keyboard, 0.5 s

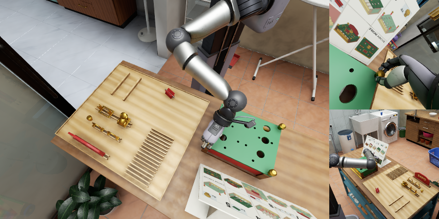R 159 631 198, 1 100 0, -67 1 -74, 17, tips 13 25 104, 20 53 105, 5 56 105, -9 34 50. Base. Camera 748, -2 88 48, 100 3 0

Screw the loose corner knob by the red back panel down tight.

> a1 e9 x15 thumb -1 -4 2 index 0 3 1 middle 1 1 1 ring 0 1 -2
